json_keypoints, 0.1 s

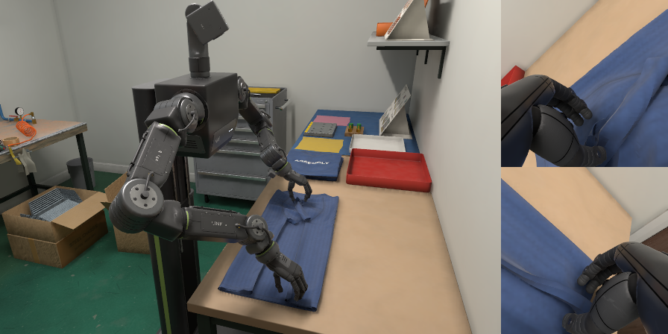R 412 -302 831, 2 0 -100, 100 0 2, 34, tips 12 16 104, 18 63 105, 3 62 105, -11 63 102, -24 65 92. L 341 196 852, 8 1 -100, -99 -13 -8, 33, tips 12 -17 105, 18 -62 106, 3 -63 105, -11 -63 102, -23 -65 92. Base. Camera 571 -1074 1496, -30 88 -37, 95 31 -2
{"right": {"points": [409.1, -301.3, 950.9, 384.7, -301.9, 830.4, 438.4, -301.9, 831.4], "thumb": [12.4, 16.2, 104.5], "index": [17.5, 62.8, 105.1], "middle": [3.1, 62.3, 104.9], "ring": [-11.0, 63.4, 102.3], "little": [-23.6, 64.6, 91.7]}, "left": {"points": [331.4, 195.1, 971.2, 315.1, 192.8, 849.4, 367.7, 199.5, 853.8], "thumb": [12.2, -16.6, 104.7], "index": [17.6, -62.2, 105.5], "middle": [3.3, -62.6, 105.4], "ring": [-10.6, -63.0, 102.3], "little": [-23.5, -64.7, 91.8]}, "base": [0.0, 0.0, 0.000]}

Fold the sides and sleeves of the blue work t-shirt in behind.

{"right": {"points": [420.9, -300.7, 950.1, 386.6, -300.9, 832.0, 440.4, -300.9, 828.6], "thumb": [12.6, 16.0, 104.5], "index": [17.5, 62.8, 105.0], "ring": [-11.0, 63.4, 102.2], "little": [-23.5, 64.8, 91.7]}, "left": {"points": [359.7, 172.5, 974.8, 336.3, 167.4, 854.2, 389.0, 176.5, 855.5], "thumb": [12.3, -16.5, 104.7], "middle": [3.4, -63.1, 105.4], "ring": [-10.5, -62.8, 102.2], "little": [-23.4, -65.2, 91.7]}, "base": [-0.2, 0.0, 0.000]}
